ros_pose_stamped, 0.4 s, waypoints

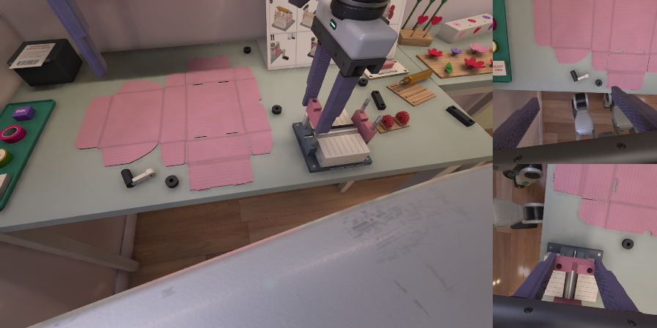R 373 -248 108, -2 3 -100, 98 -18 -2, 65. L 419 136 245, 0 0 -100, 0 -100 0, 128. Base. Head -20 57. Camera 136 -23 387, 51 -18 -84, -33 -94 0
right_pose: {position: {x: 0.3728, y: -0.2482, z: 0.1081}, orientation: {x: -0.768, y: -0.641, z: -0.002, w: 0.016}}
right_gripper: {position: 0.0655}
left_pose: {position: {x: 0.4194, y: 0.1356, z: 0.2452}, orientation: {x: 1.000, y: 0.001, z: 0.000, w: 0.000}}
left_gripper: {position: 0.1280}
base: {forward: 0.0000, left: 0.0000, turn_left: 0.000}
head: {pan: -0.340, tilt: 0.995}

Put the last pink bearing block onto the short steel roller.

right_pose: {position: {x: 0.3716, y: -0.2475, z: 0.0840}, orientation: {x: -0.768, y: -0.641, z: -0.001, w: 0.000}}
right_gripper: {position: 0.0555}
left_pose: {position: {x: 0.4194, y: 0.1353, z: 0.2453}, orientation: {x: 1.000, y: 0.001, z: 0.000, w: 0.000}}
base: {forward: 0.0000, left: -0.0001, turn_left: 0.000}
